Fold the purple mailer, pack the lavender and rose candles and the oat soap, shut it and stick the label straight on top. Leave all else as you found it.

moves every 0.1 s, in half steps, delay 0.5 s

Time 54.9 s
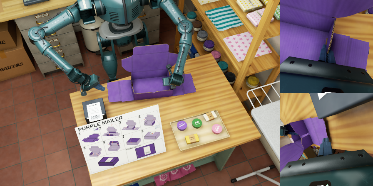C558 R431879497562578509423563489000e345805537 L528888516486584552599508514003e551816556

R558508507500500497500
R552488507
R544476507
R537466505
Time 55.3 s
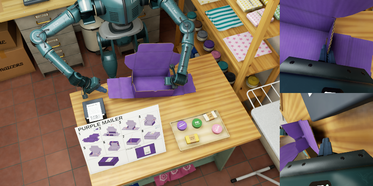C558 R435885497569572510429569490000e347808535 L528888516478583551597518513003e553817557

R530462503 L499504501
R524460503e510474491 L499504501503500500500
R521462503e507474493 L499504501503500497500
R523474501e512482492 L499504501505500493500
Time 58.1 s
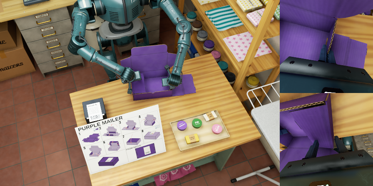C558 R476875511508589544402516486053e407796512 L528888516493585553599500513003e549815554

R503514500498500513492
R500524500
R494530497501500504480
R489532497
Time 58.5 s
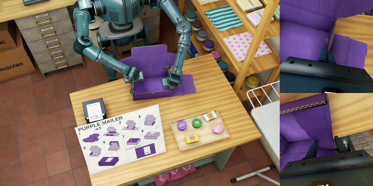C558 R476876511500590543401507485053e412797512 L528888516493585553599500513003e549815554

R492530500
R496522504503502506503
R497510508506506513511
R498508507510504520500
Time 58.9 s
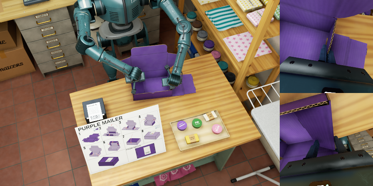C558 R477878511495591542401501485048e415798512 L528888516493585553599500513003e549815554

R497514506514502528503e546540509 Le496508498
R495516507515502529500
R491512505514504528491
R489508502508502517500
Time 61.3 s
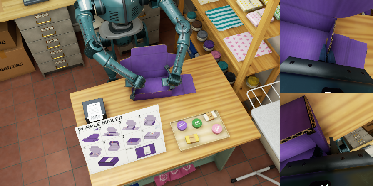C558 R470887512474583550403477489022e424809514 L527888516492585553599500514003e548816554

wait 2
R495510507517502507510
R495490507517502504506
R498490504516500491500e489502497
R503498500514500477500e471500494
R506506497510500469500
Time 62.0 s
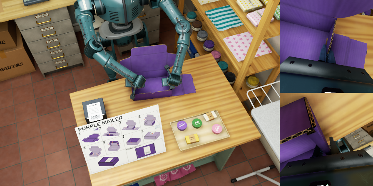C558 R470888512474584549403476489022e424809514 L527888516492585553599500514003e548816554

R506510497507500469479
R502512496507500481500
R497514497 L500510503503498500521
L500504503
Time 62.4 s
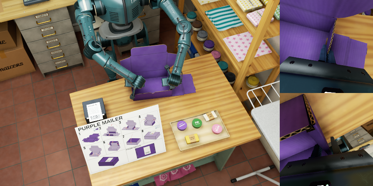C558 R470886512476582552403480488028e422808513 L527888516492585553599500513003e549815554

R499516499 L500496503
L500488500503500500500
L502476496
L502438485500498500500
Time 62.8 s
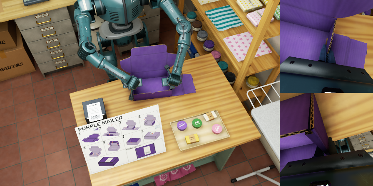C558 R472886512492583555401500486013e415809512 L527888516492585553599500514003e549815554

L506402473500492497500
L518408475498466489500e517446507
R497516497 L532434485494440478500e536448522
R493514495504500502500 L541460492494426473500e545464529
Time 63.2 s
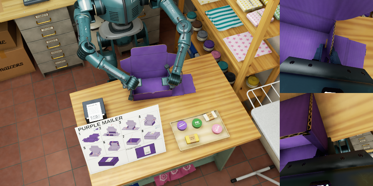C558 R471886512492583555401500486010e415809512 L527887516492584554599500514024e549814555

R486514491504496502500 L540480496493422471500e548470535
R478514488504492502500 L540492499493422471500e549472542
R472514487504492502500 L541494501493422471500e545476541
R474514489504492502500 L540498502494420473500e540478542
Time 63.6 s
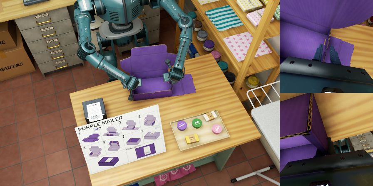C558 R471886512493583555401500486010e415809512 L529870513490585551597496525024e552805555

R478514490504494502500 L540500502497420476476e533480537
R485518495 L539502505501420480500e529486533
R490522498 L536506508505418485500e527490533
L533510510510418491500e524500530
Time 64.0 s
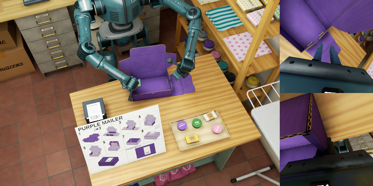C558 R470886510491583555401500483010e414809512 L538863512483591538565481574024e562798563

L531512510513418496500e524506530
R492522500 L529518511515418505500e524510530
L528520513517418509500e525514534
L525520513518418514500e526518535
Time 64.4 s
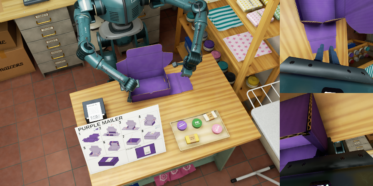C558 R467886509488583554402501478009e413809512 L547863514481595525506476597014e570793572

L523522511518420516500
L525524513516420518500e533534554
L522520510516426518500e528530552
L515514505511456512500
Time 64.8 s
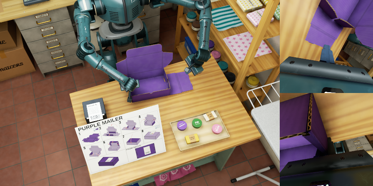C558 R467886509489583554402501478010e413809512 L554865517470594519448468579000e575794578

L504506499503486503500
L499502496500498500500
hold
L503504497501494501500
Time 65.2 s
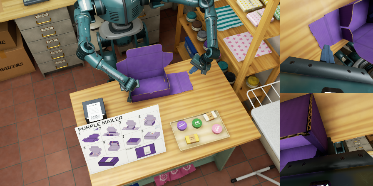C558 R467886509489584554402501478009e413809512 L559869520451587505418452530000e582799588

L511510503508466506500
L519516507514442512500
L515514505509456510500
hold
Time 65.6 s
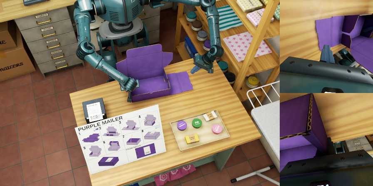C558 R467886509489584554402501478009e413809512 L561871521446584499416447511000e584801592

L499502496
hold
hold
hold
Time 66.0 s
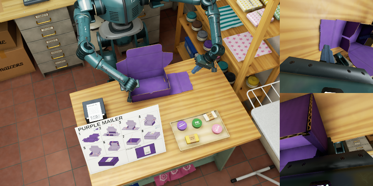C558 R467886509489584553402501478009e413809512 L563873522443582490419443489000e586803598

L500502494
L499504493
hold
hold
hold
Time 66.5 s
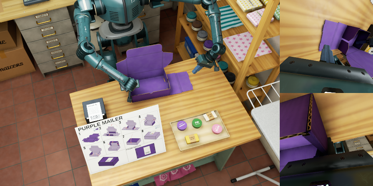C558 R467886509489584553402501478009e413809512 L564873522443581487421441483000e586803599

R492520500507502496495 L500510494500500506500
R490518501509502489500 L499520493498500510500
R490516501509500486500 L497524494498502510500
R490514501509500486500 L497522494498502510500
R492514500509500486500 L496522493498500510500
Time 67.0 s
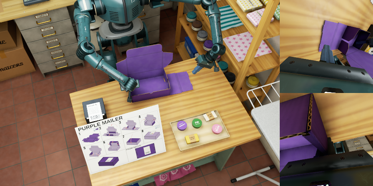C558 R467886508489584553402501478009e413809512 L564873522443581487421441483000e586803599

R492512500511500488500 L493524493498500510500
R493512501507500493500 L476536492500500508500e495540491
R496512501507502499500 L455548489500500508500e492542488
L443534487
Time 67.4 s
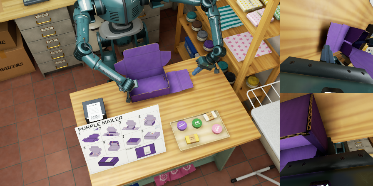C558 R466886508495583555403509478009e409809511 L564876521438577486424437484000e586806597

L441510486499500501500
L448490487
L458476489
L467466490
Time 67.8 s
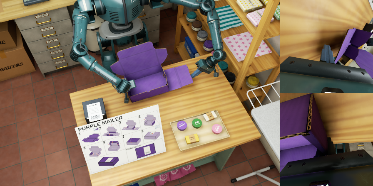C558 R466886508504582557405520478009e404811511 L561882520432572486429431485000e584812595

L471462491
R497512503505502506500 L476462492
R497512503505502509500 L482464492
R497512503505500512500 L481474493
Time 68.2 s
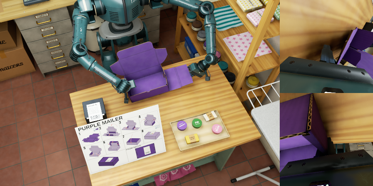C558 R466886508504582557405520478009e404811511 L549885518431571485431429486000e583815593

R497512503505500514500 L478486493501500501513e498486491
R497512503503500516500 L476500495504502502500
R499512501503502519500 L476508495506508500522
R499514501503502519500 L479512497513514502500
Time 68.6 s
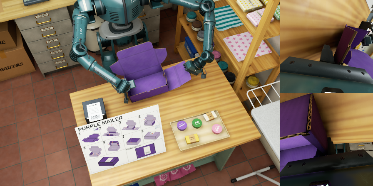C558 R466886508504582557404520478009e404811511 L542877516431571485431429485000e584811594

R497516503505502517500 L482508500520520504516
R496518501505500514500 L481498503524524505500
R494520503505498512500 L477488504527526506516
R494520503507500510500 L471478504525526507500
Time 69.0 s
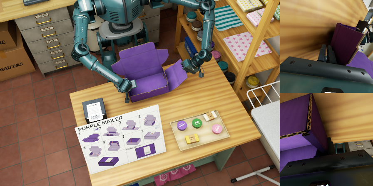C558 R466886508499583556403513478009e407810511 L538873515431571487431429485012e584809592

R494520503505500509500 L464474502522522504509e467510454
Re515510502 L459482499519514488500
L453492499514506474500
L455502500510504467500
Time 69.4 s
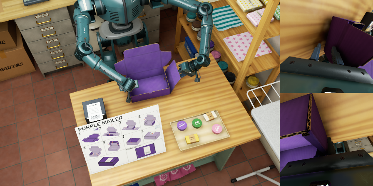C558 R467886508492584554402504479009e411810511 L534874516429570505430430486036e579810583

L463512501509502465500
L473516500508500464500
L480516502509500462500
L486516502509500462500
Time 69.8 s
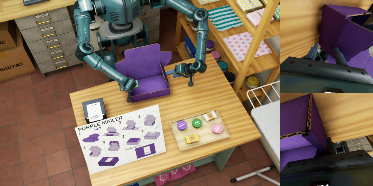C558 R466887508490584554402503478009e412809512 L528870517432568527427433485051e572811573

L493514501509500462500e462468470
L494514500506500462500e460470471
L496512496506500465500
L499510496505500479500
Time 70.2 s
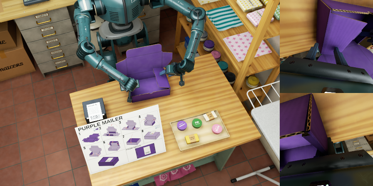C558 R467887508488584553403500477009e414809512 L520870517452581533412456482053e567804567

L502506496502500493500
hold
hold
L500502497
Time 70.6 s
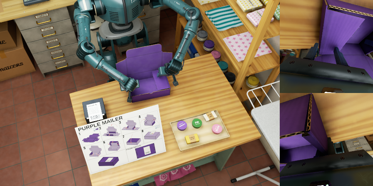C558 R467887508488584553403500477009e414809512 L518873518477590538403484480053e559798561

L500504497501500499500
L499508496502500493503
L497516497502500487492
L500524497
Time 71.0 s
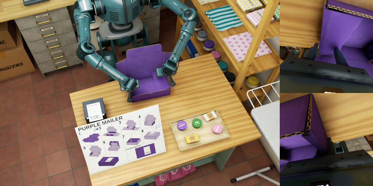C558 R467887508488584553403500477009e414809512 L517874518486591540402494480053e556797558

L506530500501500499479
L510532502
L508532500501500499500
L504522502506498495503
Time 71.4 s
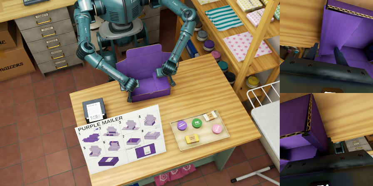C558 R467887508488584553403500477009e414809512 L517874518488591540402496480056e555797558

L503510503512498489512
L501512504518498484500
L501516504522498480503
L504514507524496476500e445520472
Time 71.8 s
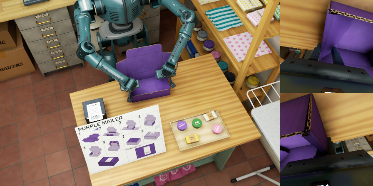C558 R467887508488584553403500477009e414809512 L519878518491591541402500479035e554799557

L505510506522496477492
L508508503
L511508503504500496487
L513506502
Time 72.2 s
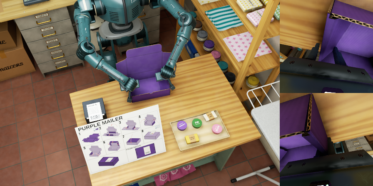C558 R467887508488584553403500477009e414809512 L519881519497588548403508478046e550802554

L515506502501500499490
L515506502502502496490
L517504504502502496490
L517506504502502496490
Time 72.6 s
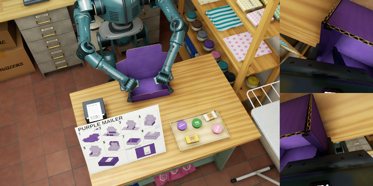C558 R467887508488584553403500477009e414809512 L520883520507580560406525478041e541806550

L515506502503502494490
L513514502503500494490
L508520500
L510528502
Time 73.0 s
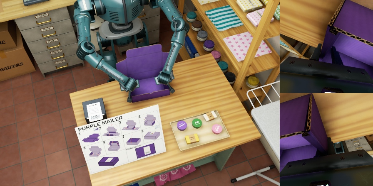C558 R467887508488584553403500477009e414809512 L521883521506580560405524478031e542806550

L510534502500502494500
L510536502
L508536503
L508536503507502496504
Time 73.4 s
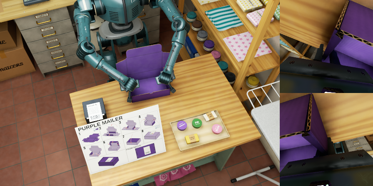C558 R467887508488584553403500477009e414809512 L522883521506580560405524478021e542806551

L507536505
hold
hold
hold
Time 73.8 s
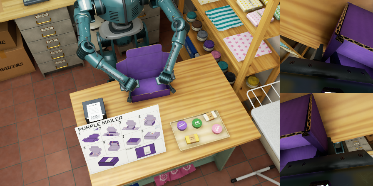C558 R467887508488584553403500477009e414809512 L523885521506581558405524478022e543807551

hold
hold
R496512504507504502527 L507512507511500498514
R496498498504504502500 L507490502510500499500
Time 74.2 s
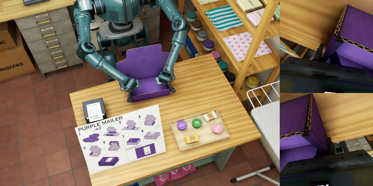C558 R467887508488584553403500477009e414809512 L523886520507582556405523478022e543807551

R498464477489502497500 L508454482491502508500
R502426455471502491500 L511422458469504517500e543428523
R504412451461496484500 L518412451456502520500e557420540
R495428459460488480522 L533424459455498516540e568434555
R482456474467478473500 L567458488464490505534e575456565
R472480490473470467500 L595488516476482495500e576476572
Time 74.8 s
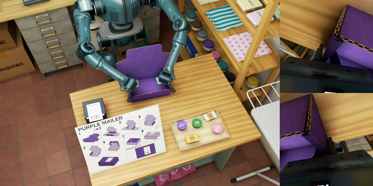C558 R467886508488584553403500478019e413808512 L523885520507582557405523478022e544806551

R469492501476466468500 L609502531481478490500e579502579
R467494505478464466500 L610504533481476488500
R466496507478464466500 L612508534481476488500
R466494507478464466500 L610504533481478488500e555516585
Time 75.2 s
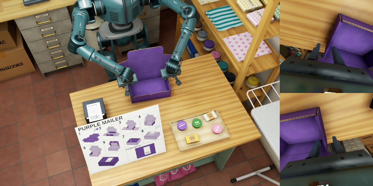C558 R466870498496596528404504473045e403793512 L528868511496595529403504475045e557791560

R466494507478464466500e410516538 L612504534481478488500
R466494507479464468500 L613506533481478488500
R466492507479464468500 L612504531481478488500e534530582
R467494508478464466500 L613502533479476486500e528532582
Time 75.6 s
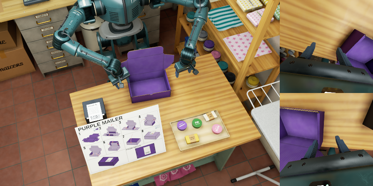C558 R459867497516598511417520448058e383790515 L551867516499599512409504460071e574789578

R467494511478464466500 L614502534479476486500e519520572
R465492518478464466500 L613502533481478488500e512512564
R470490535478464466500 L612502534481478488500
R474490555476462468500 L605502532481478488500
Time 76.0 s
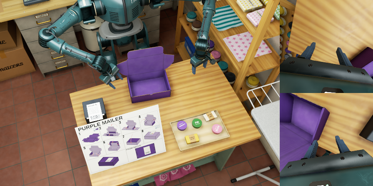C558 R452865499540592503441528424058e362794523 L576868524508600497417505444071e584792596

R479492578476462468500 L564502520488486492500
R480492594478462466500 L521502505
R481490601478462466500
R481490595480466469500
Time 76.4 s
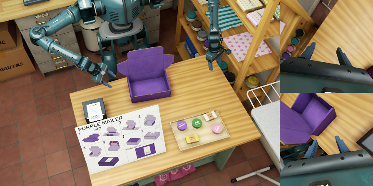C558 R444863502562578503472525407058e346802535 L601868531519597484429502429071e589797613

R490494558487478479500
R499498520
hold
L500500500
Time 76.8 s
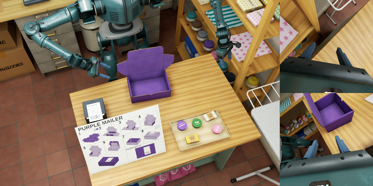C558 R439861518579561510504512401058e335807551 L616868536526594478437499422071e589800620

hold
hold
R497500500 L499500501
L500498503
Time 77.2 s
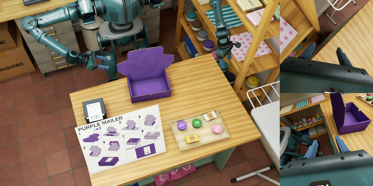C558 R437859531585549518521500402058e330807560 L615868536526594478437499422071e589800620

R499500501
hold
hold
hold
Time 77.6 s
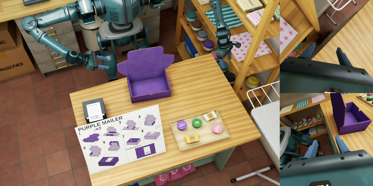C558 R437859531585549519521500402058e330807560 L615868536526594478437499422071e589800620

B499502494
B497505484
B494510471
B492514459
B491518449
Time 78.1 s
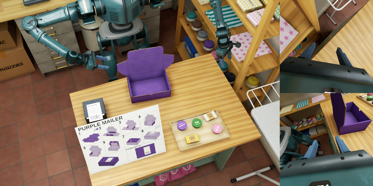C558 R436859531585549519521500402058e330807560 L615868536526594478437499422071e589800621

B490520440
B488523433
B487525429
B487526426
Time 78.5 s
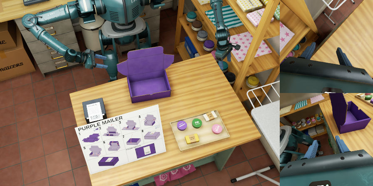C558 R434859534586549515517500401058e329807568 L613868530525594477434499425071e591800616

B488526425
B488525427
B488524431
B489522436
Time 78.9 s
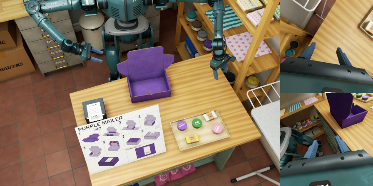C558 R427859545587549499499500400058e330807598 L602868510521594473421499438071e596800598

B490519444
B492515454
B494512465
B496508476
